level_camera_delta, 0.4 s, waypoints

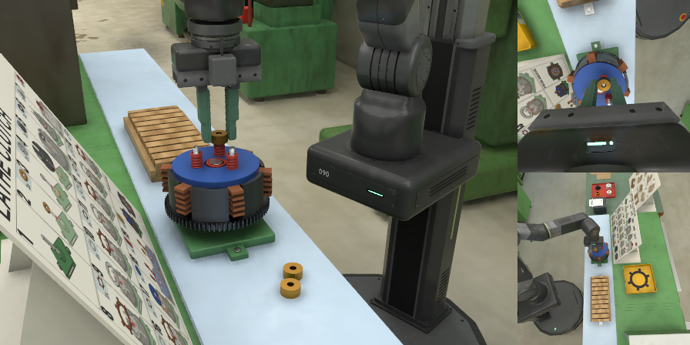R -55 288 734, 0 100 0, 96 0 29, 24. Base. Camera 429, 0 43 90, 100 0 0

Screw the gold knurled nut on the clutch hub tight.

R500501500500575500515 B500500500
